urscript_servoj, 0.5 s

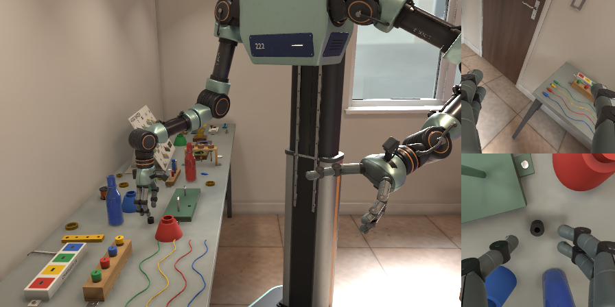R joints 4 10 76 11 -80 -31, 430 -307 57, 0 1 -100, 88 48 0, 48, tips 0 -33 146, 12 32 147, -12 32 147. L joints -37 59 105 16 14 142, 469 384 299, 88 -37 -29, -28 -91 32, 126, tips 0 75 145, 12 -74 147, -12 -74 147. Torso joints 917. Base. Camera 1073 667 577, -70 -65 -28, -67 74 -2
servoj([0.0704, 0.1732, 1.3302, 0.1845, -1.4037, -0.5408]) # right
rq_move(159) # right
set_thumb([0.000, -0.033, 0.146]) # right
set_index([0.012, 0.032, 0.147]) # right
set_middle([-0.012, 0.032, 0.147]) # right
servoj([-0.6476, 1.0343, 1.8276, 0.2744, 0.2454, 2.4704]) # left
rq_move(0) # left
set_thumb([0.000, 0.075, 0.145]) # left
set_index([0.012, -0.074, 0.147]) # left
set_middle([-0.012, -0.074, 0.147]) # left
set_torso([0.917])
set_base([0.000, 0.000, 0.0000])

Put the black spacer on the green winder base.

servoj([0.0772, 0.1684, 1.2938, 0.1741, -1.3772, -0.5484]) # right
rq_move(161) # right
set_thumb([0.000, -0.031, 0.146]) # right
set_index([0.012, 0.030, 0.147]) # right
set_middle([-0.012, 0.030, 0.147]) # right
servoj([-0.6479, 1.0339, 1.8275, 0.2734, 0.2459, 2.4713]) # left
set_base([0.000, 0.000, 0.0002])
